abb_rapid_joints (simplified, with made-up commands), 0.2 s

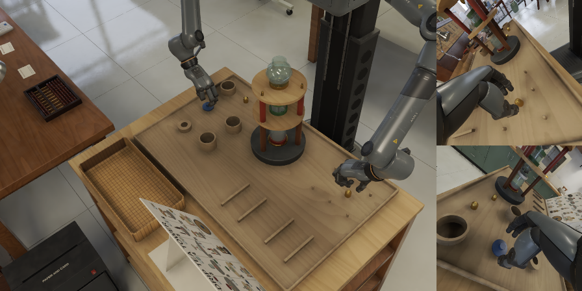R joints 66 56 -94 95 118 -33 -64, 505 -120 67, 1 0 -100, -1 100 0, 56, tips 16 10 123, 27 83 125, 6 83 125, -13 40 67. L joints 41 89 -83 77 154 -54 -114, 392 499 69, 1 0 -100, -26 97 0, 33, tips 17 -22 124, 26 -72 125, 6 -71 125, -13 -40 67. Torso joints 775. Base. Camera 1092 943 1173, -33 -57 -75, -81 58 -9
T_ROB_R: MoveAbsJ [65.7,56.1,-94.3,95.1,117.9,-32.5,-63.7], v10, fine, tool0;
T_ROB_R: g_MoveTo 56.4;
T_ROB_R: Set_thumb [16.4,10.0,123.4];
T_ROB_R: Set_index [26.9,83.0,124.6];
T_ROB_R: Set_middle [5.6,82.8,124.6];
T_ROB_R: Set_ring [-13.1,40.4,66.7];
T_ROB_L: MoveAbsJ [40.9,89.0,-82.9,77.3,153.6,-54.1,-114.5], v10, fine, tool0;
T_ROB_L: g_MoveTo 33.5;
T_ROB_L: Set_thumb [17.0,-21.6,123.8];
T_ROB_L: Set_index [25.8,-71.7,125.1];
T_ROB_L: Set_middle [5.6,-71.4,124.6];
T_ROB_L: Set_ring [-13.1,-40.0,66.9];
Set_torso [774.8];
Set_base [0.0,0.0,0.0];

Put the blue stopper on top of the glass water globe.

T_ROB_R: MoveAbsJ [63.3,53.8,-93.3,91.7,117.8,-32.6,-65.6], v100, fine, tool0;
T_ROB_R: g_MoveTo 47.8;
T_ROB_R: Set_thumb [16.4,12.0,123.4];
T_ROB_R: Set_index [26.9,82.0,124.6];
T_ROB_R: Set_middle [5.6,81.8,124.6];
T_ROB_R: Set_ring [-13.1,40.4,66.8];
T_ROB_L: g_MoveTo 33.1;
T_ROB_L: Set_thumb [17.1,-21.6,123.9];
T_ROB_L: Set_index [25.9,-71.2,124.5];
T_ROB_L: Set_middle [5.6,-71.2,124.2];
T_ROB_L: Set_ring [-13.1,-40.0,66.2];
Set_base [0.1,0.0,0.0];
